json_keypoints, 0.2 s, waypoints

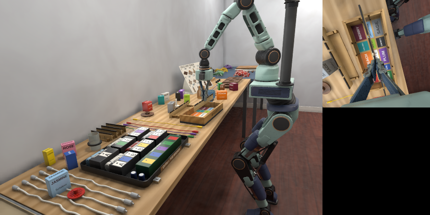R 364 208 883, 2 0 -100, -100 0 -2, 3. Base. Camera -147 1508 1235, 53 -80 -28, -85 -53 -7
{"arm": {"points": [362.1, 207.8, 1002.5, 375.2, 207.7, 882.7, 352.5, 207.7, 882.4]}, "base": [0.0, 0.0, 0.000]}

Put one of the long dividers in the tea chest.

{"arm": {"points": [349.9, 210.6, 988.6, 361.0, 210.3, 868.7, 341.0, 210.4, 868.5]}}
